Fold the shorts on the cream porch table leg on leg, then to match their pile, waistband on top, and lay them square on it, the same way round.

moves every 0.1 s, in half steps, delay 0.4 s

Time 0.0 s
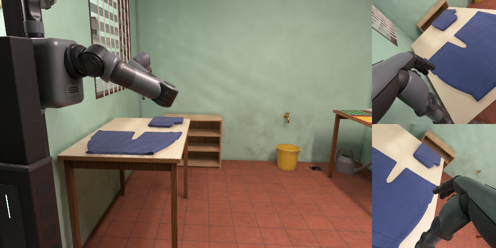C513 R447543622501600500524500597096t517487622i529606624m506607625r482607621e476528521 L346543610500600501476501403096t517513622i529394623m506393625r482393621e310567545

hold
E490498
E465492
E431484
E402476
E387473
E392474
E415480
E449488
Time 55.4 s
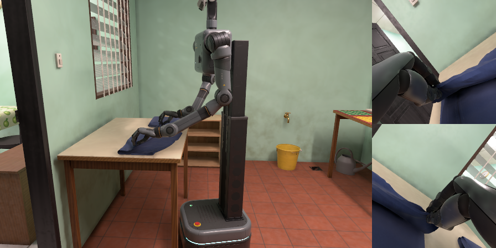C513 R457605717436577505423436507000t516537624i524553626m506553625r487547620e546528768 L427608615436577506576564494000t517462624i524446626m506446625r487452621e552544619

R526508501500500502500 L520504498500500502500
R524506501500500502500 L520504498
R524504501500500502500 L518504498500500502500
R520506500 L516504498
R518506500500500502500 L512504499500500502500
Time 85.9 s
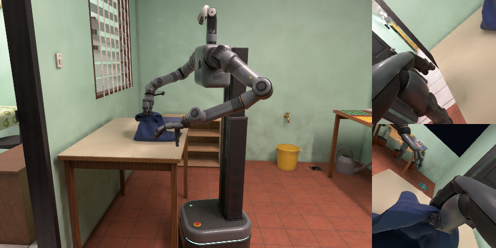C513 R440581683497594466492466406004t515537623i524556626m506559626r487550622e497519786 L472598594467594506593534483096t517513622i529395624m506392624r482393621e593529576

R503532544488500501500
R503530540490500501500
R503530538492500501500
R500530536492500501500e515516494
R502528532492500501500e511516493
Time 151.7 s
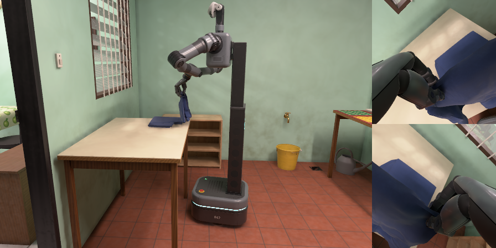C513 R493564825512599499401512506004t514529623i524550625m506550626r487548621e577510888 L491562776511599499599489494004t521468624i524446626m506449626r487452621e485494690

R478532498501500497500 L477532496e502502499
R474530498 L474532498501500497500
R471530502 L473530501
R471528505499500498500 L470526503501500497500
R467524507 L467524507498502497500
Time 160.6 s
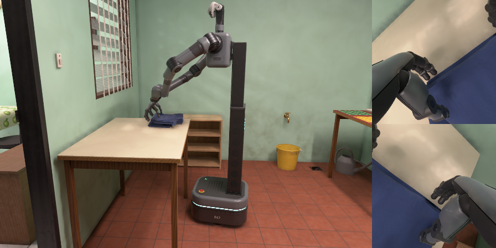C513 R437609831533595498406533505069t517504624i527589625m506590624r484589621e523517851 L434607783532595498595468495069t517496623i527411624m506411624r484411621e481502717

R488496502499500507500 L487496501502500508500
R489496501499500507500 L487494501500500509500
R489494501499500507500 L489494501499500507500
R491494500501500506500 L492494502501500506500
R494494501501500506500 L496494500501500506500
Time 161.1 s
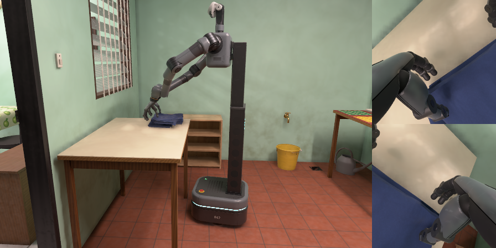C513 R434608831528596499404528505068t517505624i527589625m506589624r484589621e523517851 L431606783528596498596472495068t517496623i527411624m506411624r484411621e481503717

R497490499501500506500 L497492499501500506500
R498488501499500507500 L498488501500500504500
R500486500498500505500 L498484501500500504500
R500482500500500504500 L498482501500500504500
R498480501500500504500 L498480501498500505500e493488492
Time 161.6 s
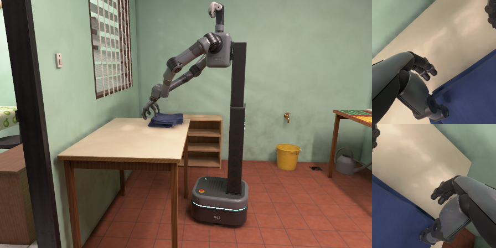C513 R431606832521598499402521505068t517505624i527589625m506589624r484589621e524517852 L428604783521598499598479495068t517496623i527411624m506411624r484411621e481503716

R499478498500500504500e507496521 L500478500501500506500e491486489
R500476500500500504500 L500476500500500504500
R500474500500500504500 L501476497500500504500
R501482502500500504500 L500482500
L500492500
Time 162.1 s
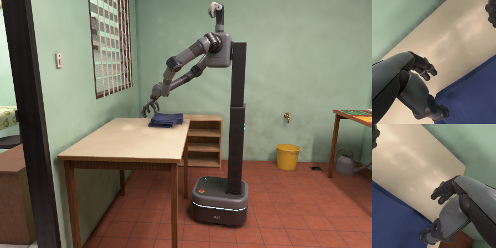C513 R431602832517599499402517505068t517505624i527589625m506589624r484589621e527517857 L428600783516599499599484495068t517496623i527411624m506411624r484411621e480500713

hold
R500500500
Rr500501500
R503498501t500494500i501506500m500506500r499506500 L502498499t500505500i501494500m500494500r499494500
R504496503t500488500i501511500m500511500r499511500 L503496498499502503500t500511500i501489500m500489500r499489500
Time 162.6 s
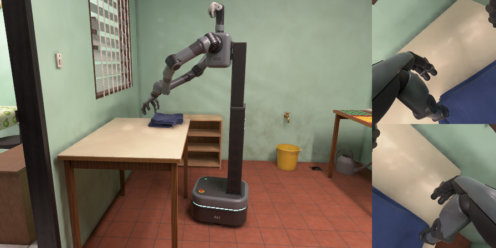C513 R431598832513599499401513505068t517505624i527589625m506589624r484589621e529517860 L428595783514599499599486495068t517496623i527411624m506411624r484411621e479498711

R506492506501500502500t500484498i501513500m500516500r499513500 L507492496t500515499i501484499m500484500r499485500
R508486507500500504500t500488498i501510499m500513500r499513500 L511486491499500503500t500513498i501488499m500487500r499491500
R514480508i501507499r499507500 L514480488500500504500r499493500
R520474512500500504500r500504500 L516476484501502506500r500496500
R524470514499500507500 L522472481501502506500
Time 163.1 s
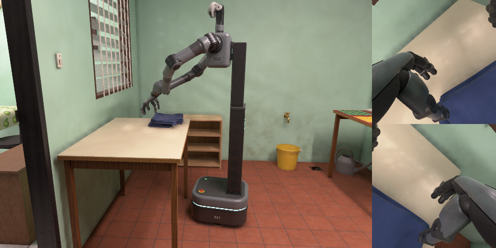C513 R431597832513599499401513505089t517494624i528599625m506600625r483599621e529517861 L428595783513599499599487494088t517506623i528401625m506401625r483401621e479498710

R526468518500500509500 L525468479501502506500
R531470519500500509500 L529470477500504509500
R535472522500500509500 L531472474500504509500e509482458
R539478522500498509500 L536478471500504509500e512484459
R544488521499498510500 L538486470501504511500e515492462
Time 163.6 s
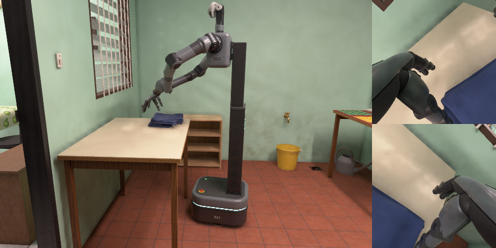C513 R436590836507600500400507505096t517487622i529606623m506607625r482607621e538517869 L433588778507600499599493493096t517513622i529394624m506393625r482393621e480495701

R547494522500498512500 L543496467501502511500e520498462
R548496521500498512500 L546498468501502511500
R552498519500498512500 L548498467501504511500
R555498520500498512500e564494521 L550498466501504511500
R556498519501498511500e564492520 L551498465501502511500
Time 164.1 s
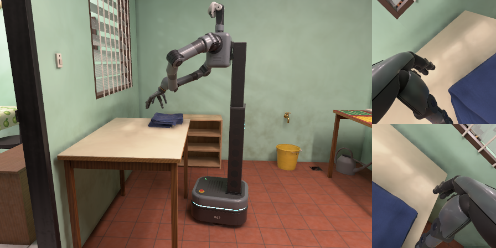C513 R447585842497600500400497504096t517487622i529606623m506607625r482607621e552517878 L442583770497600500599503489096t517513622i529394624m506393625r482393621e484492689

R555498520501498511500 L550498466501502511500
R556500519499498510500 L551500467500504509500e523496471
R555500517499498510500 L549500468500504509500e522496474
R552502515500500509500 L546500472502502508500e523500476
R548502512500500509500 L542500472502502508500e522500478
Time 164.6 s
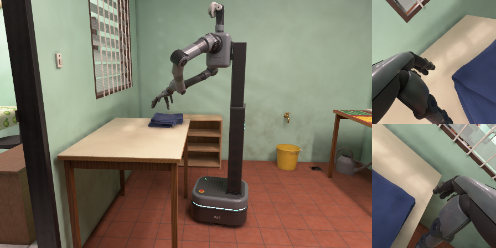C513 R461584847486599500401486502096t517487622i529606623m506607625r482607621e570516883 L455582761486599502598514487096t517513622i529394624m506393625r482393621e492492679

R543500511499498507500 L539500476501502506500
R540500510501498506500 L536502478501502506500
R534502508501500506500 L530502483501502506500
R529502507500500504500 L524500485
R519500505 L517500489499500503500
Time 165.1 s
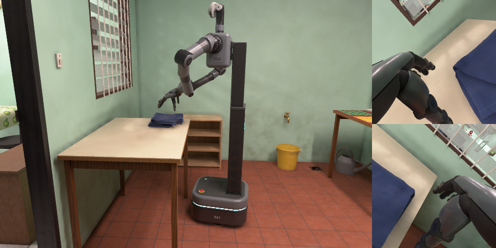C513 R474584850478598500402478501096t517487622i529606623m506607625r482607621e587514883 L466582754479598503596522485096t517513622i529394624m506393625r482393621e498492673

R511500503499500503500 L510502494
L505502497
hold
R500500500
hold
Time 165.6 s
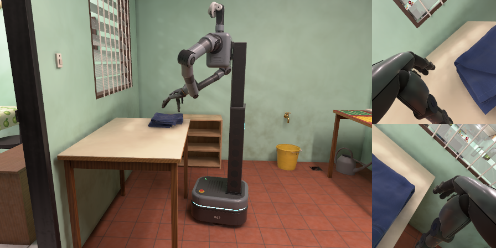C513 R481584852474597500403474500096t517487622i529606623m506607625r482607621e596513880 L473582750474597504595526484096t517513622i529394624m506393625r482393621e501492670

hold
hold
hold
hold
hold
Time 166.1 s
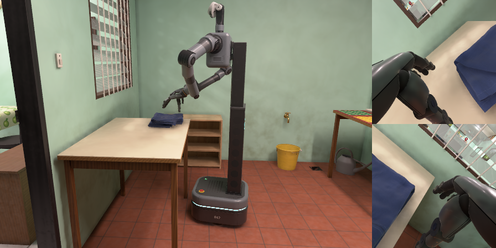C513 R482584852474596500404474500096t517487622i529606623m506607625r482607621e596514879 L473582750475597504595526484096t517513622i529394624m506393625r482393621e501492670

hold
hold
hold
hold
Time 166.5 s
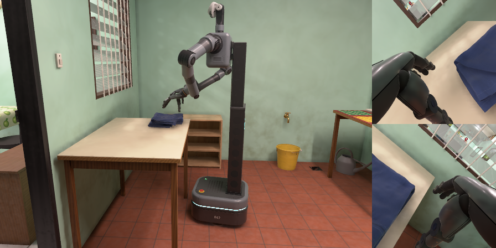C513 R482584852474596500404474500096t517487622i529606623m506607625r482607621e596514879 L473582750475597504595526484096t517513622i529394624m506393625r482393621e501492670

hold
hold
hold
hold
hold
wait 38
done
